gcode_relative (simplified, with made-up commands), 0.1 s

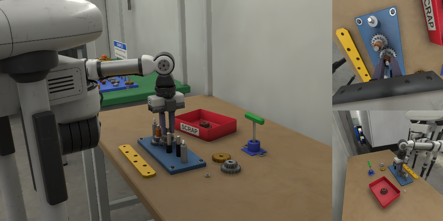R 624 142 896, 0 0 -100, 97 -25 0, 18. Base. Camera -105 -815 1340, 58 76 -30, 79 -62 -5

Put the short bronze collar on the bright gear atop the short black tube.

G91 G1 X-0.2 Y-0.3 Z-0.6 A0.0 B0.0 C0.0 S40.3
